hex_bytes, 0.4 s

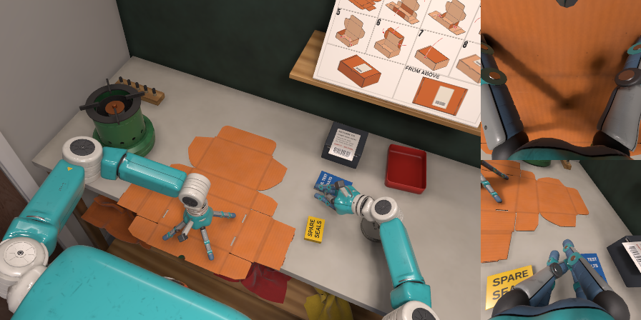R 244 996 639, -65 47 60, 76 42 49, 0, tips 0 20 113, 14 0 130, 0 24 131, -13 0 130. L -105 1093 565, 0 100 0, -93 0 -36, 126, tips 0 105 99, 104 0 100, 0 -104 100, -104 0 101. Base. Camera 1945, 1 80 60, 100 -1 0

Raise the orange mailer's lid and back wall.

7608728647FA80C827FFF8008008008008008008008008008008008008A481A87C7FD80B844000800800800800800800800800800800800800800800800
